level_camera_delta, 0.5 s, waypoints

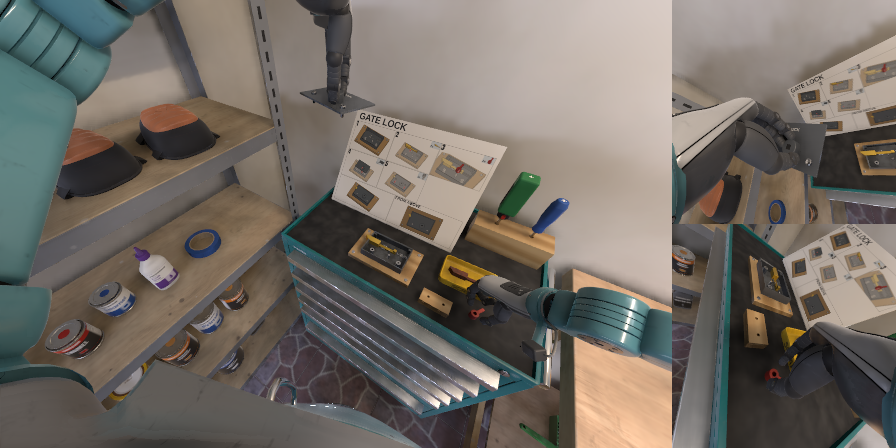R 320 509 216, 0 100 0, -28 0 96, 15, tips 15 26 125, 15 68 125, 7 44 74. L 0 118 403, 0 100 0, -8 0 -100, 17, tips 15 -29 124, 25 -61 125, 6 -61 125. Base. Camera 542, 0 73 69, 100 0 0

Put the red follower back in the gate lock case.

R500516500500500500501t500500500i501500500m500500500 L500499500499498500486t502484495i499505498m500509496 B500500500
